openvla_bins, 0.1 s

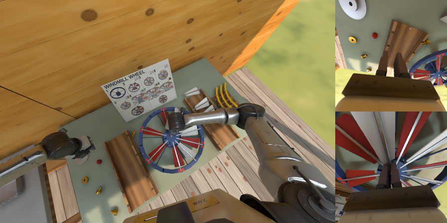R 40 105 696, 1 33 95, 96 25 -10, 6. L -391 184 579, 1 36 93, 79 -58 22, 18. Base. Head -15 69. Camera 801, 0 -36 -93

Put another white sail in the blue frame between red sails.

127 130 131 128 128 128 0 128 128 128 128 128 128 49 128 128 128 128 128
